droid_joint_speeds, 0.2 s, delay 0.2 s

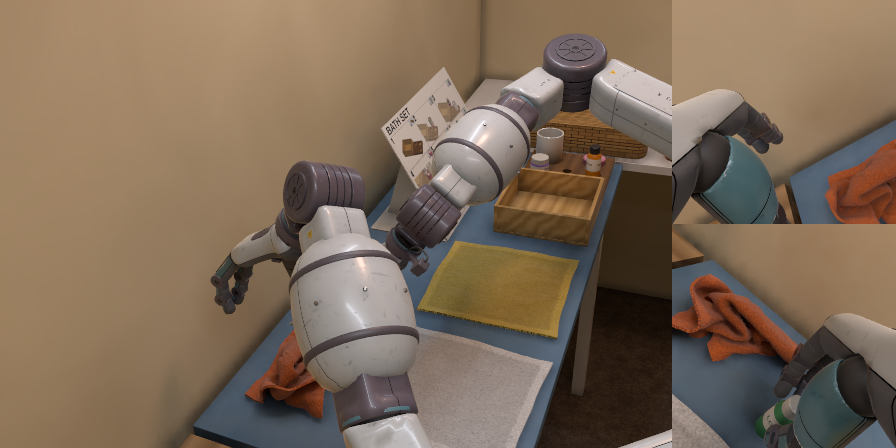R joints -39 147 68 109 61 -59 77, 775 -11 864, 0 1 -100, 98 18 0, 29, tips 21 33 153, 30 83 154, 6 82 155. L joints 109 39 -48 100 52 -98 44, 837 185 1034, 0 0 -100, -100 0 0, 119, tips 22 14 152, 30 -130 154, 6 -130 154. Torso joints 299. Camera 343 943 1693, 38 -77 -50, -91 -40 -8

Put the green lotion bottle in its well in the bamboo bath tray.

[0.00, 0.00, 0.00, 0.00, 0.00, 0.00, 0.00, 0.83, 0.000, -0.011, -0.001, -0.002, 0.007, 0.001, 0.000, 0.000, 0.000, 0.00, 0.00, 0.00, 0.00, 0.00, 0.00, 0.00, 0.00, 0.000, 0.000, 0.000, 0.000, 0.000, 0.000, 0.000, 0.000, 0.000, 0.000]
